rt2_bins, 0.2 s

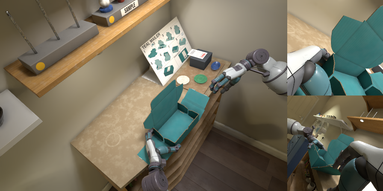R 630 -275 964, 25 51 -83, 31 76 56, 56, tips 21 20 153, 30 95 155, 6 97 155. L 693 101 890, 2 -94 -35, -100 -3 4, 119, tips 19 17 147, 30 -141 144, 6 -141 147. Base. Camera 381 412 1722, 54 -39 -74, -70 -70 -14

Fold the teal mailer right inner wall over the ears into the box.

0 129 128 98 154 121 129 152 128 127 128 128 127 128 128 127 128 128 128 128 128 128 128 0 126 128 128 128 128 128 128 128 128 128 128 128
